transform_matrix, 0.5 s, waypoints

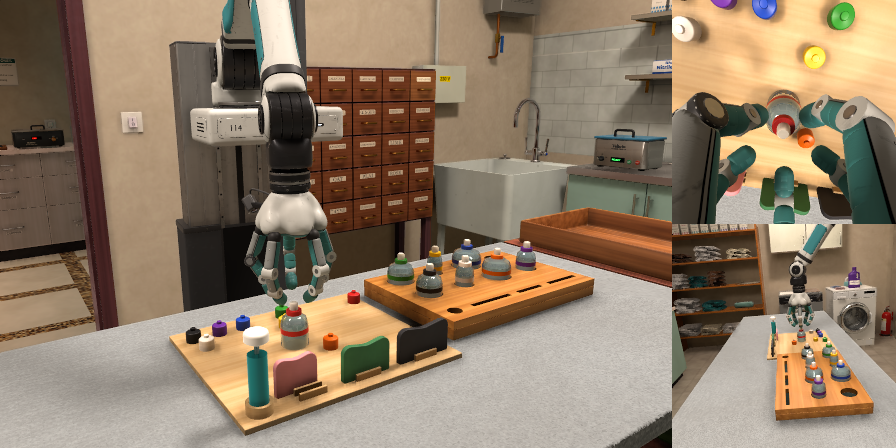R 623 -99 101, 0 0 -100, 56 83 0, 51, tips 0 -34 146, 32 -10 147, 19 27 146, -19 27 146, -32 -11 146. Base. Camera 1358 -375 382, -88 42 -23, 43 90 -1
matrix: -0.829 0.560 0.001 0.623 0.560 0.829 0.000 -0.099 -0.001 0.000 -1.000 0.101; gripper: 0.051; thumb: 0.000 -0.034 0.146; index: 0.032 -0.010 0.147; middle: 0.019 0.027 0.146; ring: -0.019 0.027 0.146; little: -0.032 -0.011 0.146
base: 0.000 0.000 0.000

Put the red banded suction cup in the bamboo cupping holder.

matrix: -0.829 0.560 0.001 0.622 0.560 0.829 -0.001 -0.099 -0.002 0.000 -1.000 0.045; gripper: 0.052; middle: 0.020 0.027 0.147; ring: -0.020 0.027 0.146
